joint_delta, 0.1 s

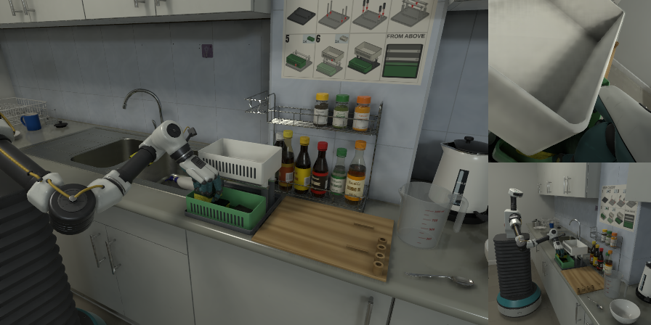R joints 13 53 102 18 -98 82, 437 -565 917, 9 3 -100, 21 -98 -1, 33, tips 15 18 125, 24 67 126, 6 66 126, -10 41 61, -22 40 55. Torso joints 309. Base. Camera -198 -1136 1376, 76 52 -38, 56 -83 -1

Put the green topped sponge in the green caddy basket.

R498493496491505498484t501510499i499494499m500494498r500501497l501501498 B500500500
